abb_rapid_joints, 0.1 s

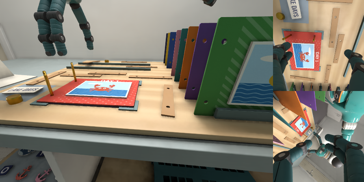R joints 122 58 -83 71 -15 93 58, 488 -49 1001, -61 66 -44, -63 -7 78, 27, tips 0 -23 145, 12 22 147, -12 22 146. L joints 148 86 -112 124 -70 74 68, 430 228 883, 0 -3 -100, 99 13 -1, 118, tips 0 67 146, 12 -68 146, -12 -67 147. Torso joints 344. Base. Head 13 25. Camera 180 21 897, 88 21 -42, 23 -97 0
T_ROB_R: MoveAbsJ [121.7,57.8,-82.9,71.0,-15.3,92.7,58.2], vmax, fine, tool0;
T_ROB_R: g_MoveTo 27.5;
T_ROB_R: Set_thumb [0.0,-22.8,145.2];
T_ROB_R: Set_index [11.5,21.9,146.7];
T_ROB_R: Set_middle [-11.5,21.7,146.5];
T_ROB_L: MoveAbsJ [148.1,86.0,-112.1,124.3,-70.3,74.0,68.2], vmax, fine, tool0;
T_ROB_L: g_MoveTo 118.0;
T_ROB_L: Set_thumb [0.0,67.4,145.6];
T_ROB_L: Set_index [11.5,-68.1,146.5];
T_ROB_L: Set_middle [-11.5,-67.4,146.6];
Set_torso [344.0];
Set_base [0.0,0.0,0.0];
Set_head [13.3,24.9];

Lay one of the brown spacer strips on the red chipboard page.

T_ROB_R: MoveAbsJ [122.1,64.9,-81.5,78.4,-20.3,89.6,53.1], vmax, fine, tool0;
T_ROB_R: g_MoveTo 27.8;
T_ROB_R: Set_index [11.5,22.0,146.7];
T_ROB_R: Set_middle [-11.5,21.6,146.4];
T_ROB_L: MoveAbsJ [145.8,86.0,-111.8,116.8,-70.4,75.9,60.9], vmax, fine, tool0;
T_ROB_L: g_MoveTo 100.8;
T_ROB_L: Set_thumb [0.0,61.3,145.6];
T_ROB_L: Set_index [11.5,-55.1,146.5];
T_ROB_L: Set_middle [-11.5,-54.3,146.6];
